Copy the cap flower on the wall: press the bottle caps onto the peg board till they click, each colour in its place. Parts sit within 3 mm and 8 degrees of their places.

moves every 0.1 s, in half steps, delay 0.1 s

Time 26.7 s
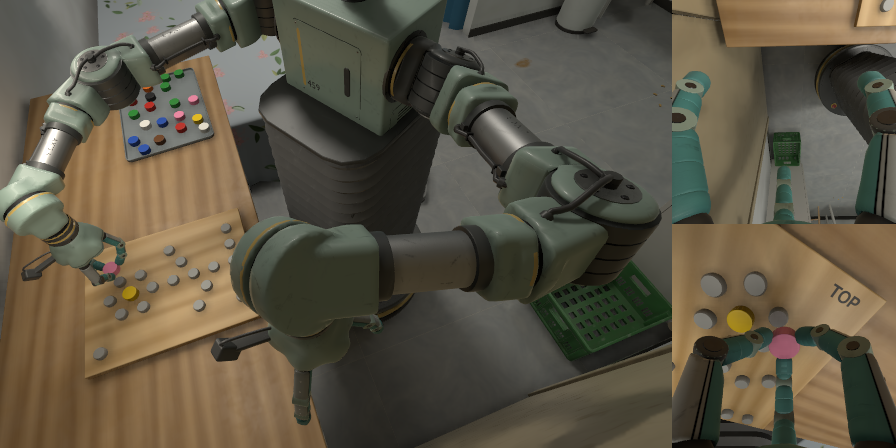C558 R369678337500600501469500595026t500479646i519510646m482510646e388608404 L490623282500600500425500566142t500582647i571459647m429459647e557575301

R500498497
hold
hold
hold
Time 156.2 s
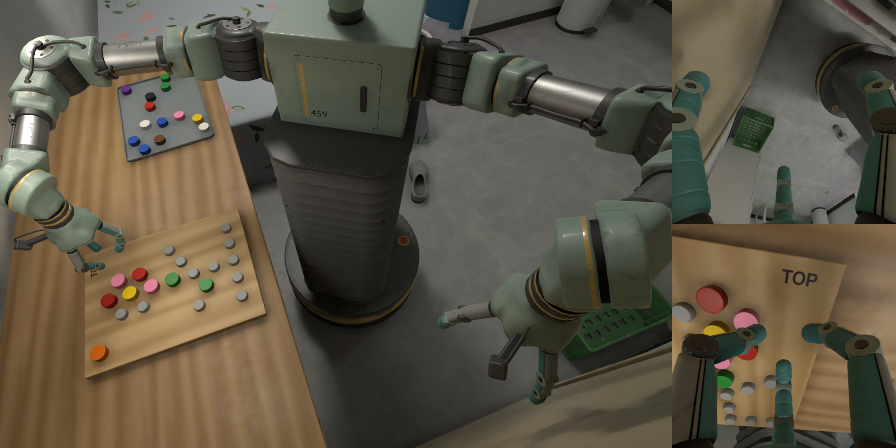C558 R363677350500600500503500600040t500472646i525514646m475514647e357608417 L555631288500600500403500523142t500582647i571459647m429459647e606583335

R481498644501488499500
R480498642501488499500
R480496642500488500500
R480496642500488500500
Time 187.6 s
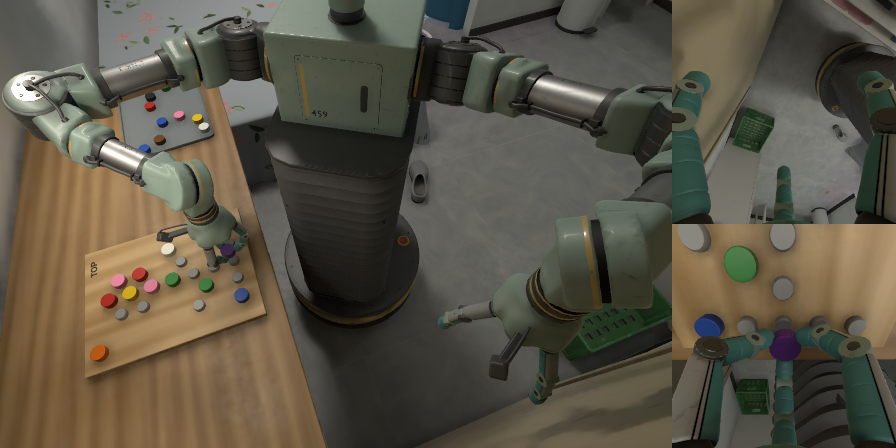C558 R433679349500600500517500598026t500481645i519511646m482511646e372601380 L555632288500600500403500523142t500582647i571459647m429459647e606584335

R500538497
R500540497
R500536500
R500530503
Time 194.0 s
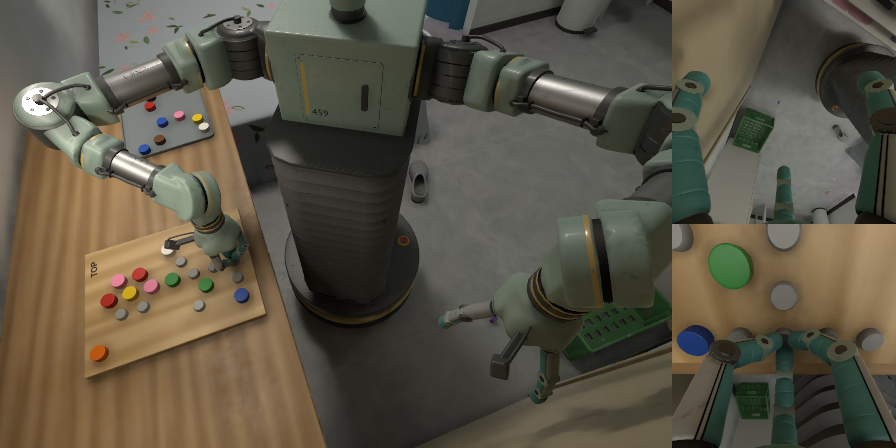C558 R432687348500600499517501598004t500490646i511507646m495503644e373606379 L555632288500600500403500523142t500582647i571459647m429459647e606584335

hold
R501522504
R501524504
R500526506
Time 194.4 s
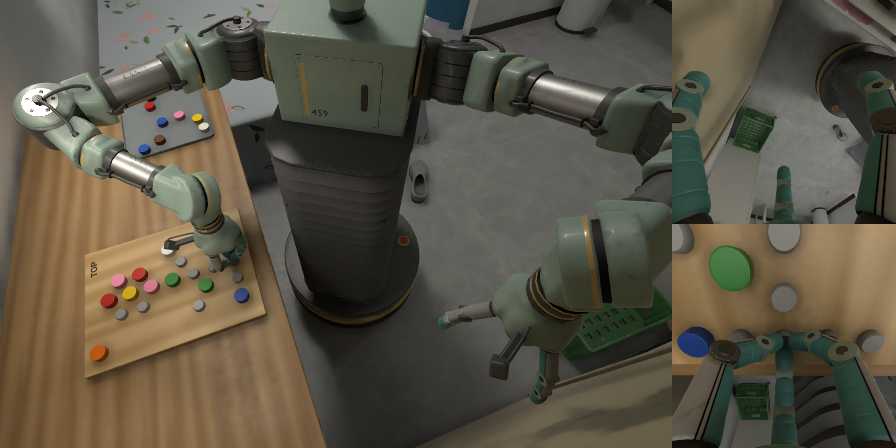C558 R432687348499600499517501598003t500490645i510508646m496503644e373606378 L555631288500600500403500523142t500582647i571459647m429459647e606583335

hold
hold
R501524507
hold
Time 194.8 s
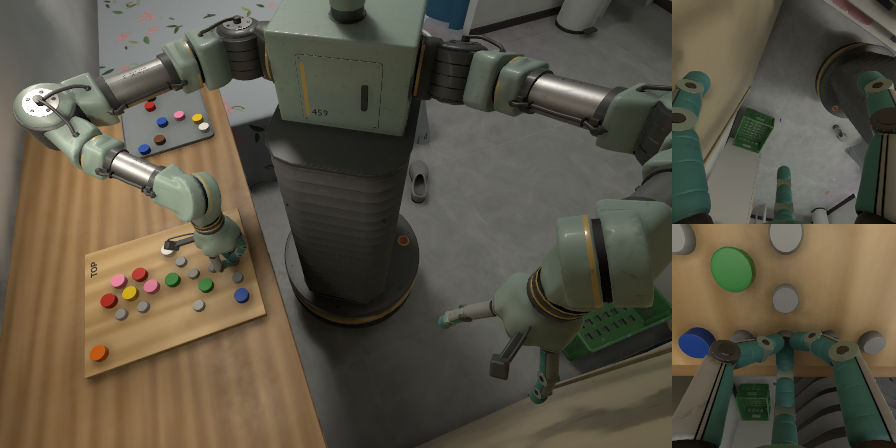C558 R432687348499600498517502598003t500491644i511509646m496503643e373607378 L555631288500600500403500523142t500582647i571459647m429459647e606584335

hold
hold
hold
hold
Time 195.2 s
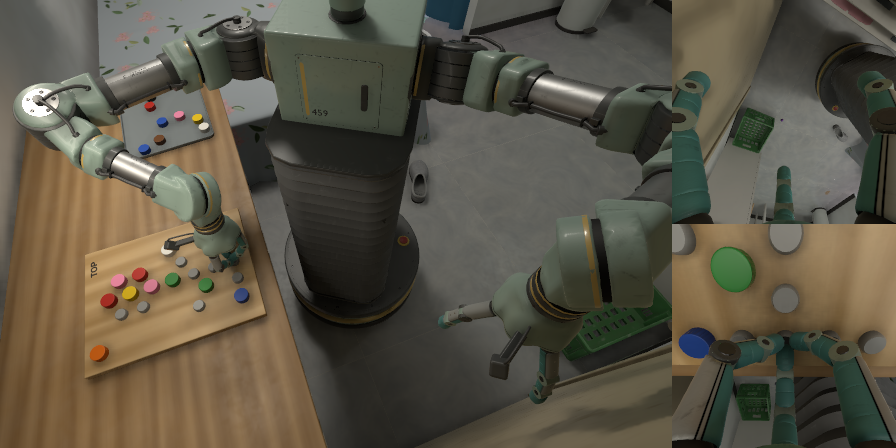C558 R432687348499600498518502598003t500491644i511509646m496503643e373607378 L555631288500600500403500523142t500582647i571459647m429459647e606584335

hold
hold
hold
hold
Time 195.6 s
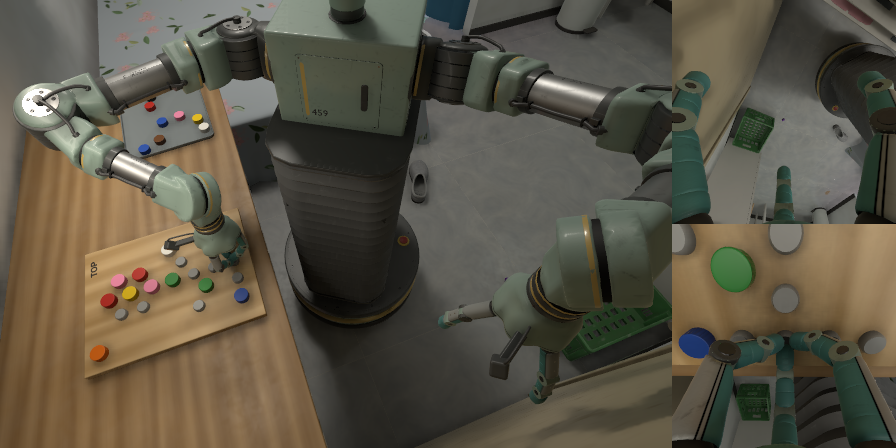C558 R432687348499600498518502598003t500491644i511509646m496503643e373607378 L555631288500600500403500523142t500582647i571459647m429459647e606583335

hold
hold
hold
hold
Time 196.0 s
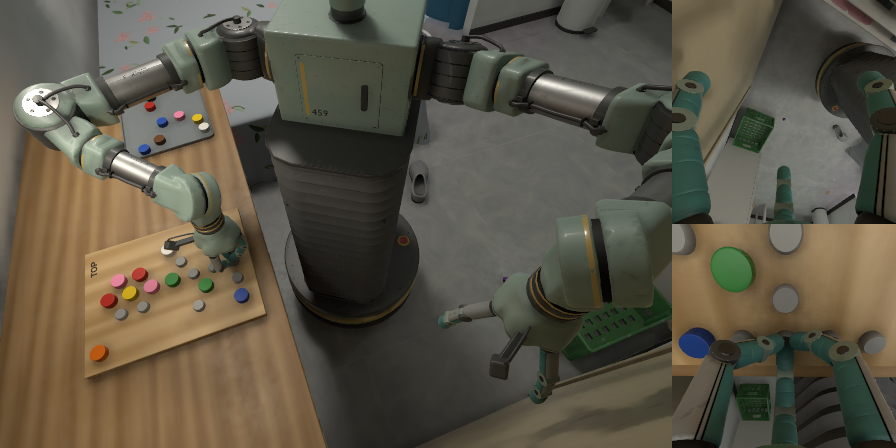C558 R432687348499600498518502598003t500491644i511509646m496503643e373607378 L555631288500600500403500523142t500582647i571459647m429459647e606583335

hold
hold
R501510507 L503510503500492500500t500496500i496502500m504502500
R501494507 L505526506500482500500t500488500i489506500m511506500
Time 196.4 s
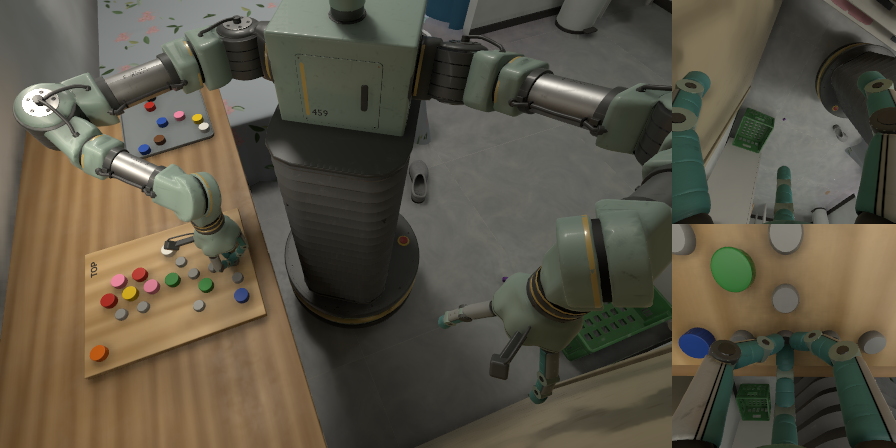C558 R432687348499600498518502598003t500491644i511509646m496503643e373607378 L555631288500600500403500523142t500582647i571459647m429459647e606583335

R501482507 L512550510500470500500t500488500m510506500
R501468507 L519568515500460500500t500490500i491506500m509506500
R504444504t500498500i499498498m496502501 L525584518500454500500t500493500i491506500m509506500
R510422499t500488501i510505501m487507502 L529594522500450500500t500494500i490506500m510506500
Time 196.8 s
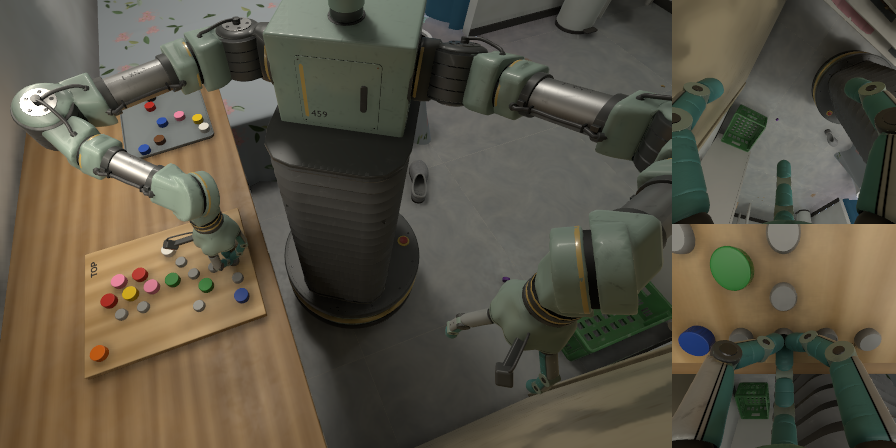C558 R432684348500600500517500598000t500491645i508505645m495503644e372604379 L557640289500600500400500506121t500569647i559466647m441466647e610590336

R536410480t500482501i516509501m482510502 L530600521500450500500t500495500i490505500m510505500
R565410461t500483501i516509502m484509502 L529602519500450500500t500494500i490505500m510505500
R594430442e579452415 L528604518497450500500t500493500i490506500m510505500
R607450435t500496500 L529604519497450500500t500492500i490506500m510506500
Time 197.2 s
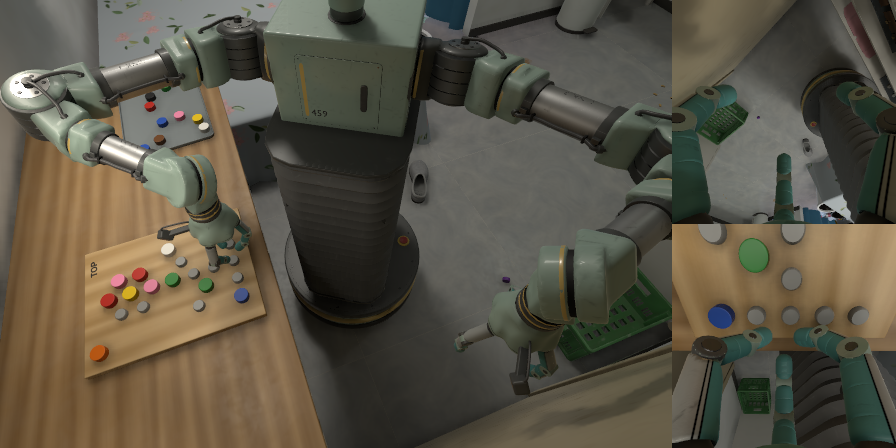C558 R439671345500600499517501598035t500474647i522512646m479512646e379596373 L562656292500600500402500478098t500561647i548472647m452472647e615600339

R599472442 L530604521500450500500t500492500i490506500m510506500
R579482456 L530602521500450500500t500491500i490506500m510506500
R547492475 L528602521500450500500t500492500i490506500m510506500
L526600522500450500500t500492500i489506500m511506500
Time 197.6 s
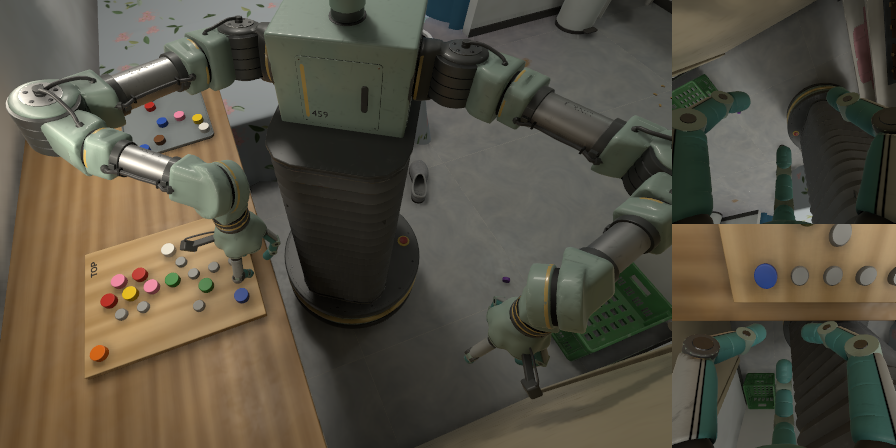C558 R454666335499600500517500598041t500471647i525514647m476514647e391593361 L567674295500600500413500451074t500551647i536479647m464479647e620610342

L528600524500450500500t500489500i490506500m510506500
R499498501 L530600524500450500500t500488500i495503500m505503500
L530602524497450500500t500488500i496502500m504502500
L533600524497450500500t500491500
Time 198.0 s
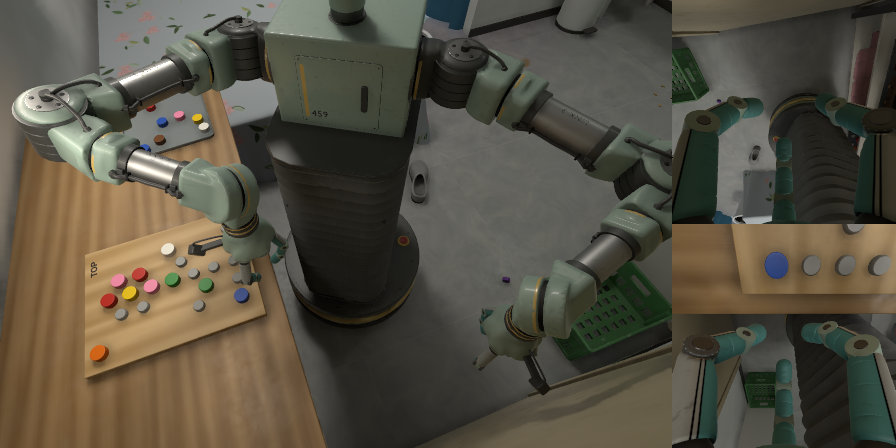C558 R456666334500600500517500598041t500471646i525514647m476514647e392593360 L572691298500600501430501429050t500539647i526485647m474485647e622618345

L534600528499450499500t500489497i484509494m516509494
L536598529500450500500t500496500i499500500m501501500
L537596534500448500500t500489497i488507495m512507495
L539594535500450500500t500500501i507496502m493496502
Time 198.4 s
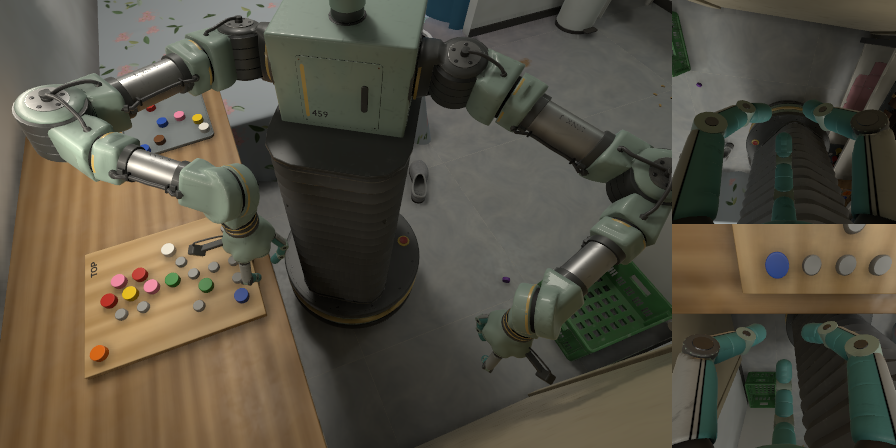C558 R456666334500600500517500598041t500471646i525514647m476514647e392593360 L577708302500600500453500412032t500529646i519489645m481489645e624625349

L541592538499450501500
L543592540500450500500
L545590542500450500500
L547588544499450499500e505530520
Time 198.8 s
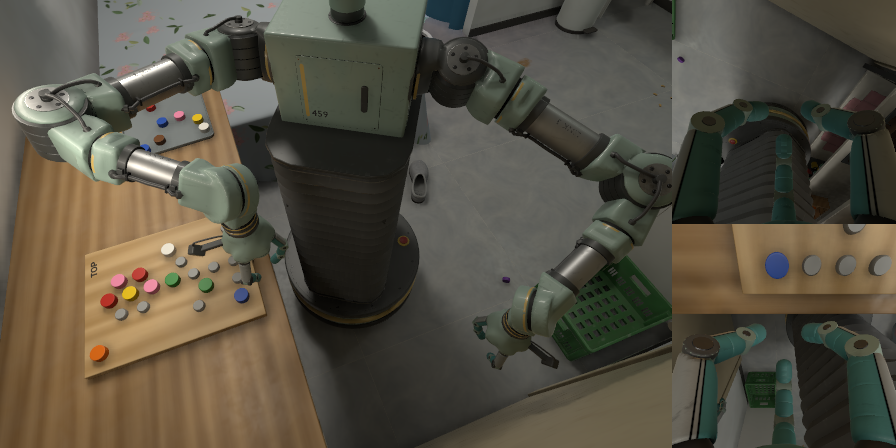C558 R456666334500600500517500598041t500471646i525514647m476514647e392593360 L584724308500600501480500402039t500528646i524486646m476486646e626631354

L549584547499450499500
L549582550499450499500
L551580554500450500500
L551576557499450501500
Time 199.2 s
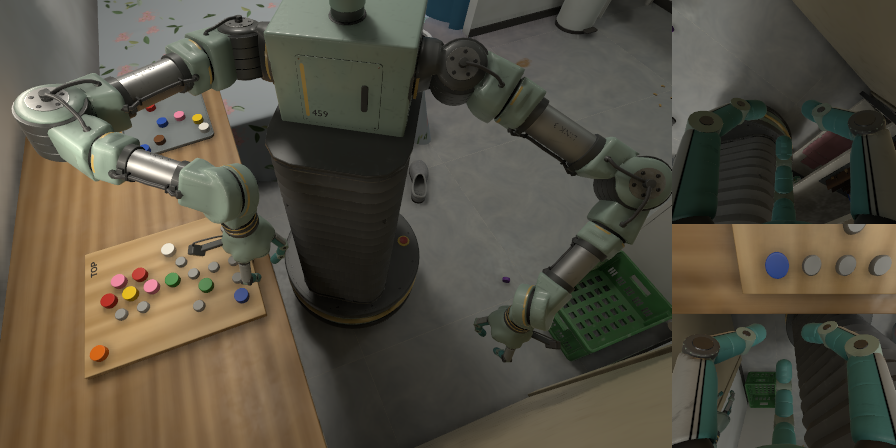C558 R456666334500600500517500598041t500471646i525514647m476514647e392593360 L592738315500600500508500400040t500528646i524486646m476486646e628635358

L552572564499450501500
L550568568500450500500
L550562574500450500500
L548558578499450499500
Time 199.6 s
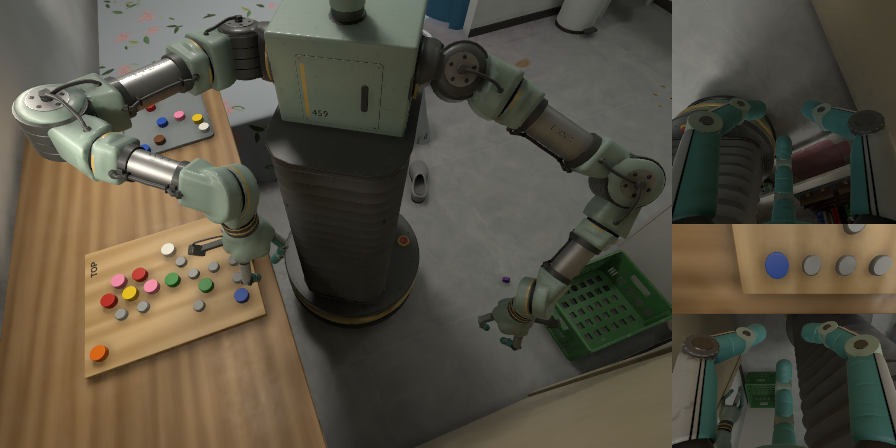C558 R456666334500600500517500598041t500471646i525514647m476514647e392593360 L600749324500600500532500405040t500528646i524486646m476486646e629638362

L548552584499450499500
L545548589499450499500
L544542593500448500500
L542538595500448500500
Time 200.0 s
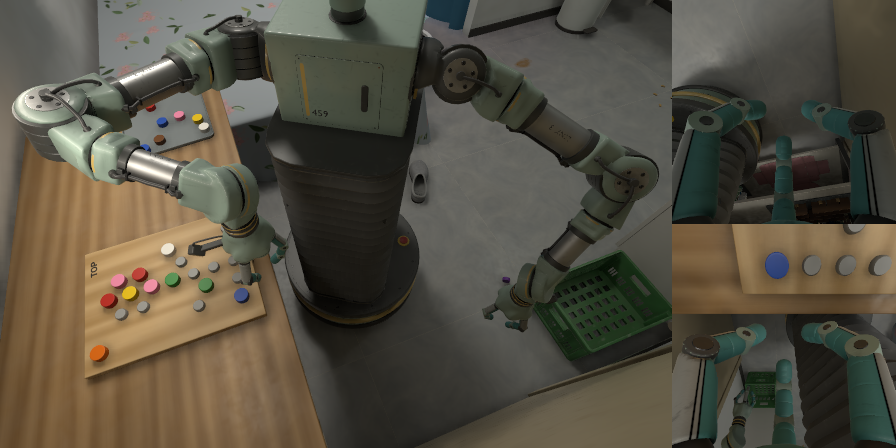C558 R456666334500600500517500598041t500471646i525514647m476514647e392593360 L609760339500600500561500420040t500528646i524486646m476486646e632642370

L539532597500448500500
L538528599500450500500e513502534
L534522597500450500500
L530516590500452500500
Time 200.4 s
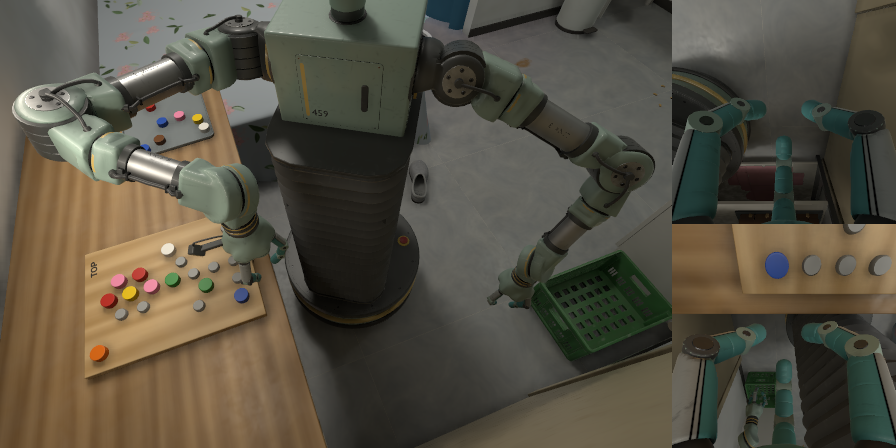C558 R456666334500600500517500598041t500471646i525514647m476514647e392593360 L615765352500600500579500438041t500528646i524486646m476486646e634642375

L522510576500458500500
L515506557500466500500
L509502536500478500500
hold
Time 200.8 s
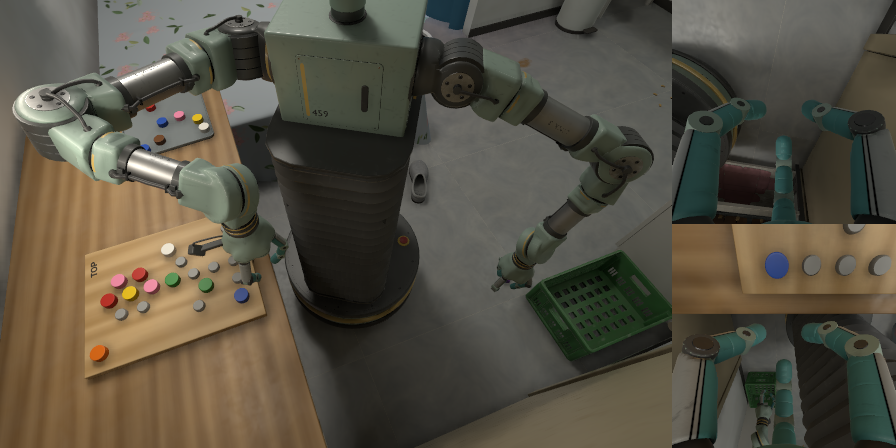C558 R456666334500600500517500598041t500471646i525514647m476514647e392593360 L619768365500600500591500459041t500528646i524486646m476486646e636642380

hold
L500498503
hold
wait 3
L496496501
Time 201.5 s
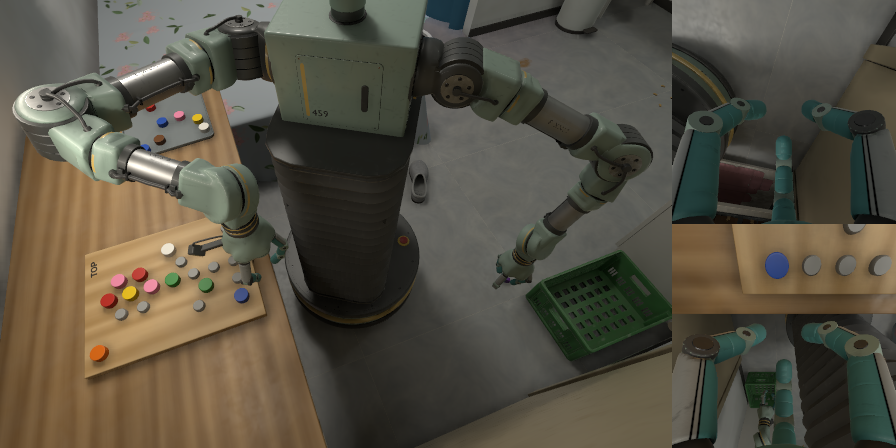C558 R456666334500600500517500598041t500471646i525514647m476514647e392593360 L620768367500600500593500464041t500528646i524486646m476486646e636642381

hold
hold
L497498503
hold
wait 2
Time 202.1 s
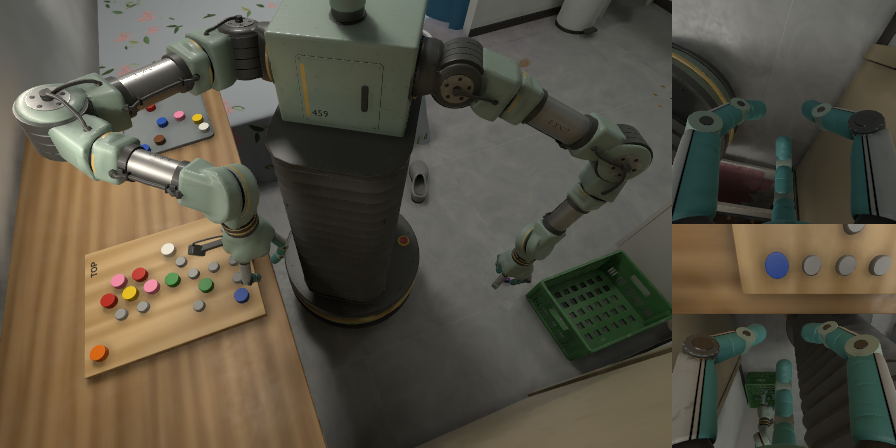C558 R456666334500600500517500598041t500471646i525514647m476514647e392593360 L620768367500600500593500464041t500528646i524486646m476486646e636642381

B501502503
B502510511
B504521522
B506533534
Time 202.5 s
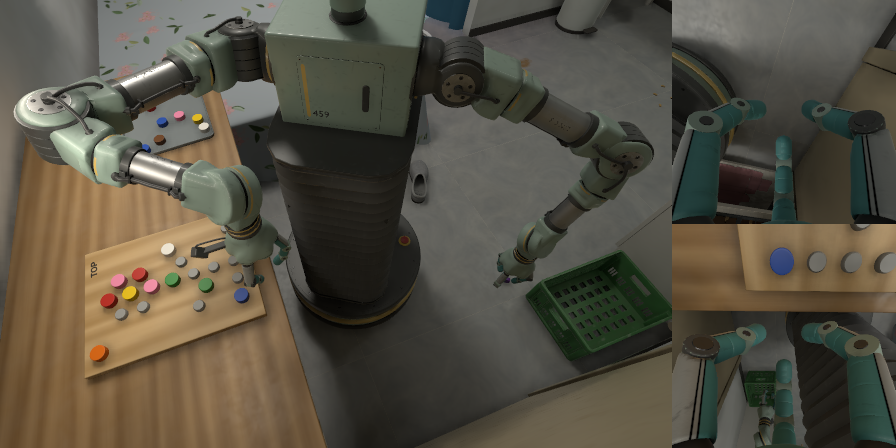C558 R461666332500600500515500599041t500471646i525514647m476514647e397593355 L624767369501600500594499467041t500528646i524486646m476486646e641642384

B508544545
B508552555
B509558561
B509562566
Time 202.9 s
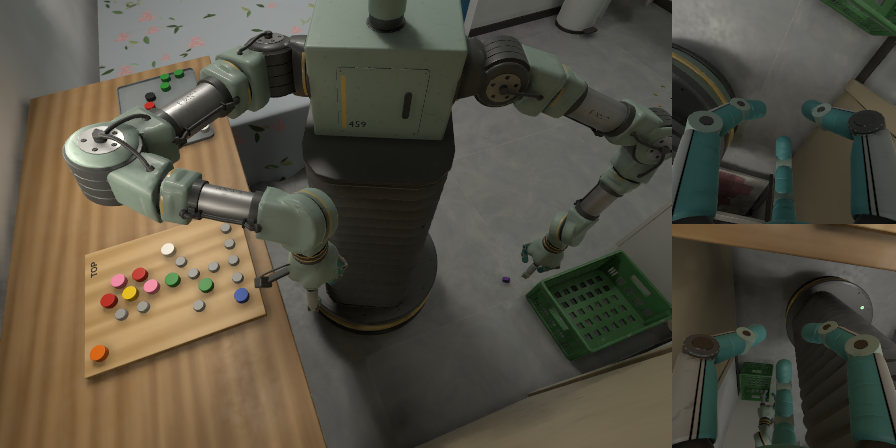C558 R496666319500600500500500600041t500471646i525514647m476514647e428593333 L651768380500600500598500481041t500528646i524486646m476486646e665643397

B510564568
B509564568
B509561564
B509556559
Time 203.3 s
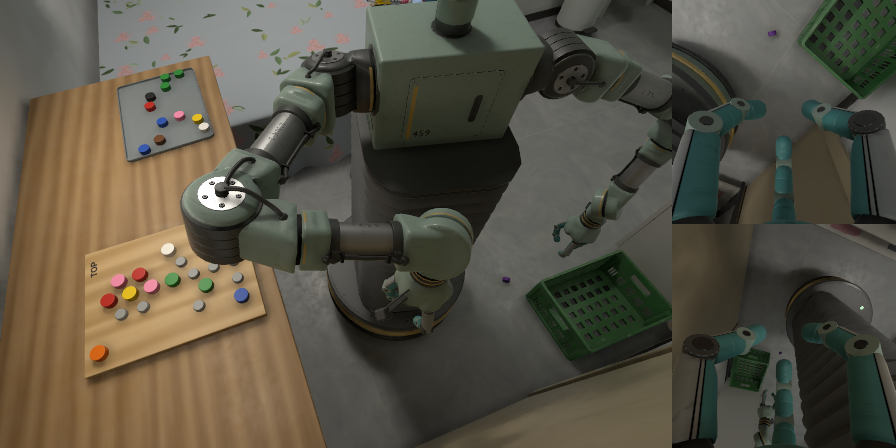C558 R542666310500600500481500598041t500471646i525514647m476514647e473593312 L683769400500600500600500500041t500528646i524486646m476486646e693642420

B508549552
B507541543
B505530532
B503518520
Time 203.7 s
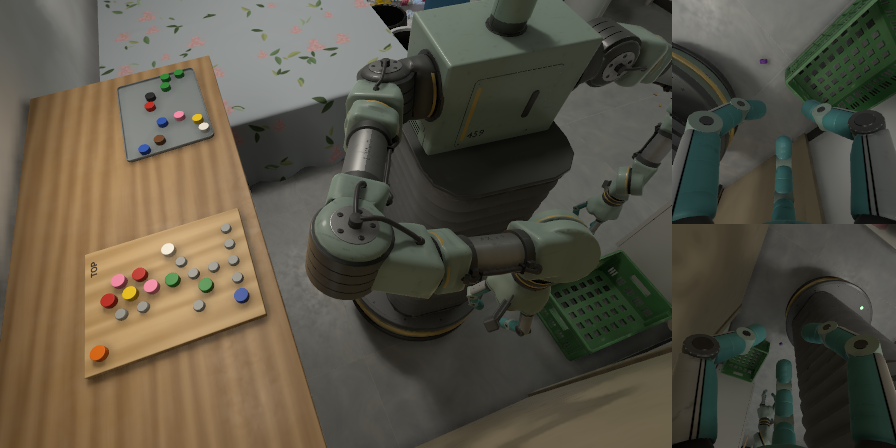C558 R573666310499600500468500595041t500471646i525514647m476514647e503593302 L701769417500600500599500513041t500528646i524486646m476486646e709642438

B501507509
hold
hold
hold
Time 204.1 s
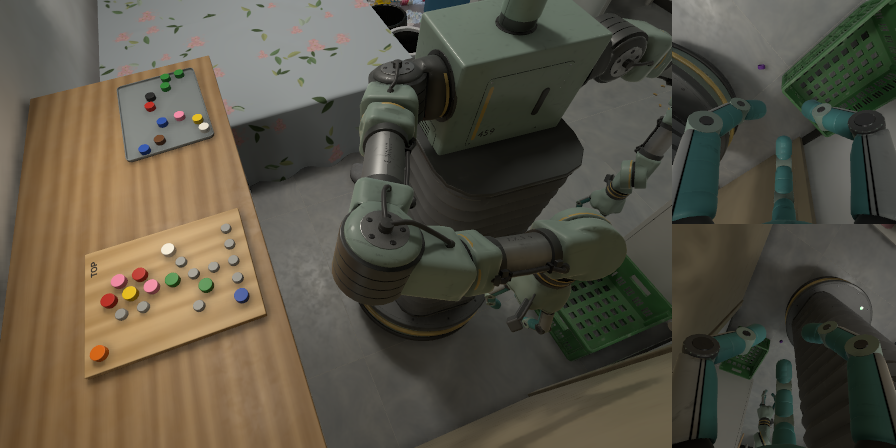C558 R575666310500600500467500594041t500471646i525514647m476514647e507593301 L702768419500600500599500514041t500528646i524486646m476486646e710642440

L501500501
hold
hold
hold
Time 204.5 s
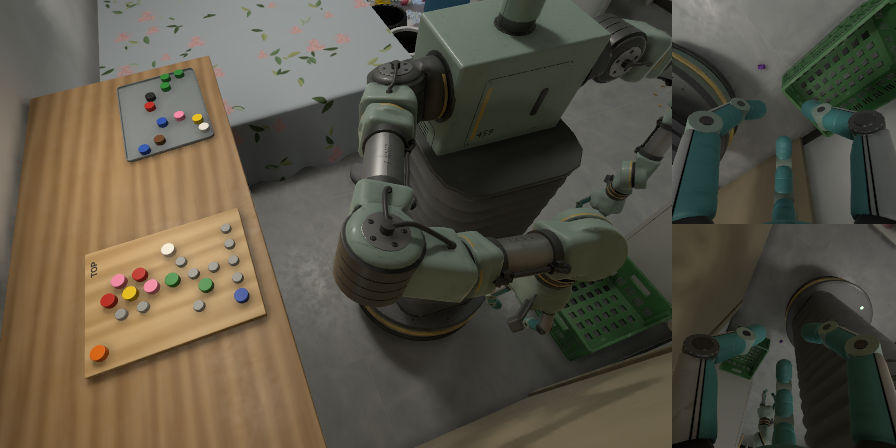C558 R576666310500600500467500594041t500471646i525514647m476514647e508593301 L703768419500600500599500514041t500528646i524486646m476486646e710642440

R496498501
R499500501 L499500501
R499506501e504510499 L499506501e500510497
R499516501e503520500 L499516501e500520497
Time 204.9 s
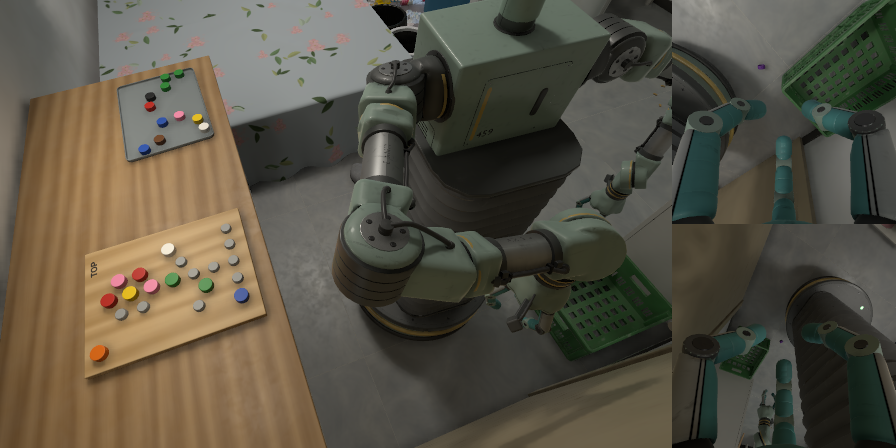C558 R576666310500600500467500594041t500471646i525514647m476514647e508593301 L703768419500600500599500514041t500528646i524486646m476486646e710642440

R499528501e501530499 L497526500e501530499
R497538503e501540499 L497536500e500540500
R497546503e501548499 L499546501e499550499
R497556503e503556497 L499556501e497558497
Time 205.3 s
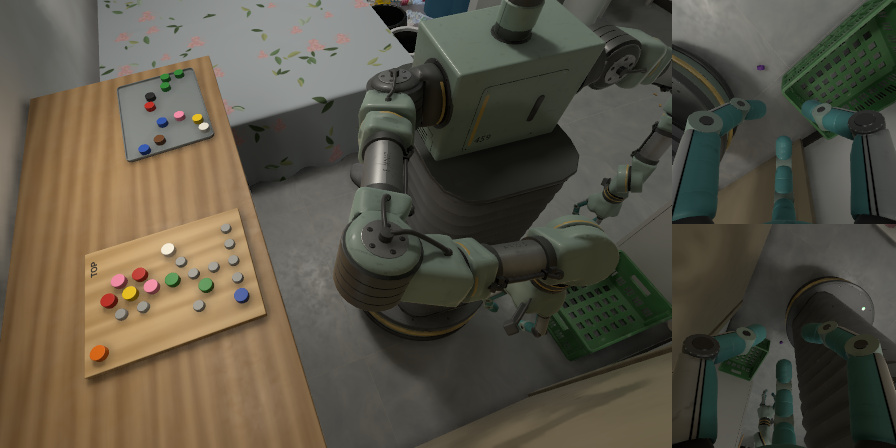C558 R576672310500600500467500594041t500471646i525514647m476514647e508599301 L703774419500600500599500514041t500528646i524486646m476486646e710649440

R497558500e501558499 L499558501e497560497
R497558500e501558499 L497556500e499560499
R497556500e501558499 L499554501e499558499
R499550501e503554500 L499550501e500554500
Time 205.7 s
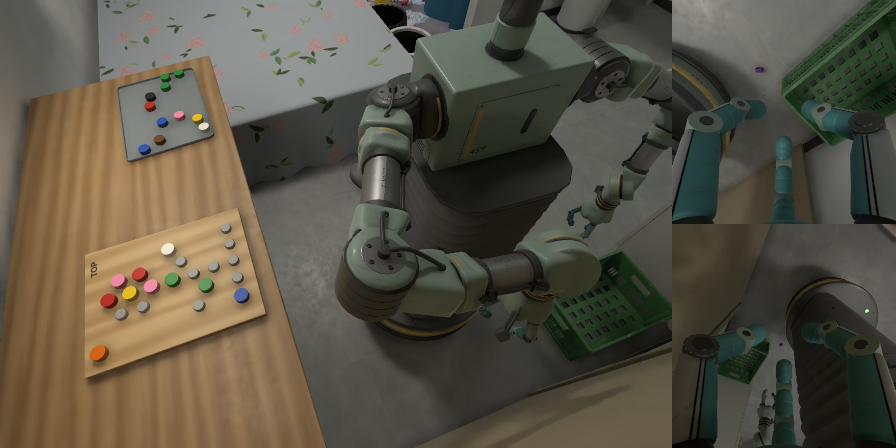C558 R576682310500600500467500594041t500471646i525514647m476514647e508609301 L702784419500600500599500514041t500528646i524486646m476486646e709658439

R499550501e503554500 L499548501e501552499
R499550501e503554500 L500550500e501554499
R499554501e501558499 L500552500e501556499
R499556501e501560499 L500554500e499558499
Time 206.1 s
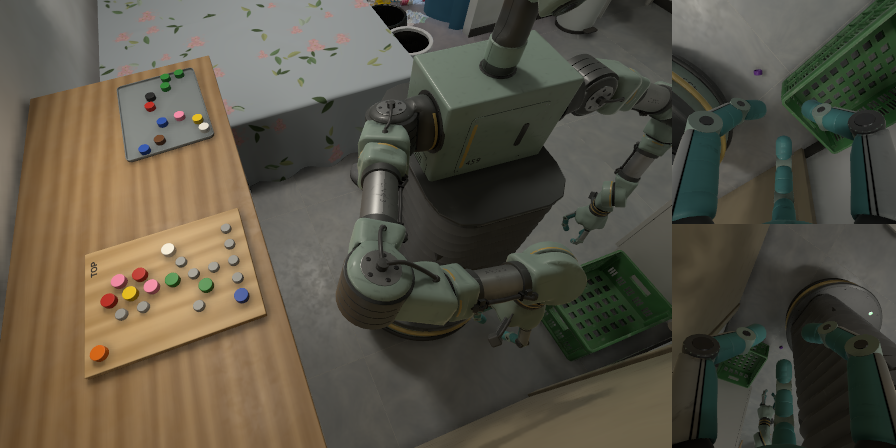C558 R576691310500600500467500594041t500471646i525514647m476514647e508618301 L702793419500600500599500514041t500528646i524486646m476486646e709667439

R499550501e501554499 L499550501e500554500
R499550501e501554499 L499550501e499554499
R499546501e500550500 L499546501e501550499
R497550503e501554499 L499550501e501554499
